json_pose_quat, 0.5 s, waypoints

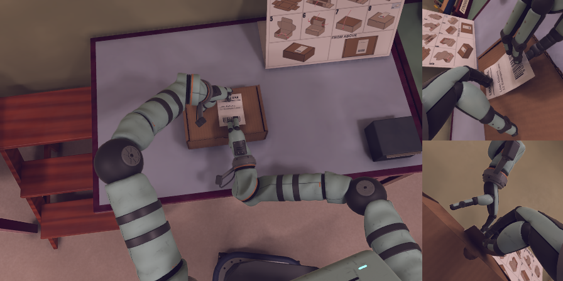R 569 177 106, 80 19 -58, 55 17 82, 2, tips 13 33 104, 17 47 105, 3 47 104. L 628 233 99, 0 15 -99, -58 80 13, 81, tips 13 9 104, 17 -88 105, 3 -87 105. Base. Camera 200 168 1084, 30 6 -95, 10 -99 -3
{"right": {"position": [0.569, 0.177, 0.106], "rotation": [0.294, 0.538, 0.706, 0.355], "gripper": 0.002, "thumb": [0.013, 0.033, 0.104], "index": [0.017, 0.047, 0.105], "middle": [0.003, 0.047, 0.104]}, "left": {"position": [0.628, 0.233, 0.099], "rotation": [0.024, -0.304, 0.950, 0.074], "gripper": 0.081, "thumb": [0.013, 0.009, 0.104], "index": [0.017, -0.088, 0.105], "middle": [0.003, -0.087, 0.105]}, "base": [0.000, 0.000, 0.000]}

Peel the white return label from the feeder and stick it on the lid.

{"right": {"gripper": 0.023, "thumb": [0.012, 0.019, 0.104], "index": [0.018, 0.054, 0.106], "middle": [0.004, 0.055, 0.105]}, "left": {"position": [0.628, 0.234, 0.096], "rotation": [0.021, -0.304, 0.949, 0.080], "index": [0.018, -0.088, 0.104], "middle": [0.003, -0.089, 0.106]}}
